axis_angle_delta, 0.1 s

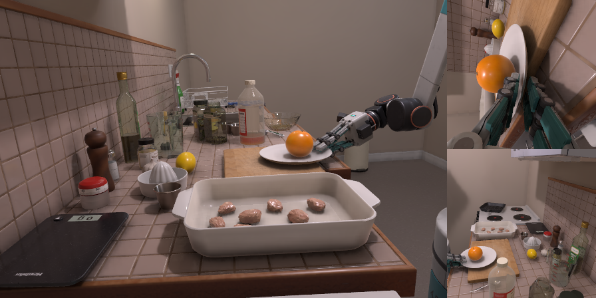R 289 -353 34, 89 29 -36, -34 -11 -93, 15. Camera 553 554 291, 2 -97 -25, -100 -1 -7

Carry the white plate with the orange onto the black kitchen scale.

position: 1.1 0.3 -0.4; rotation: 0.37 -0.93 0.03 1.3
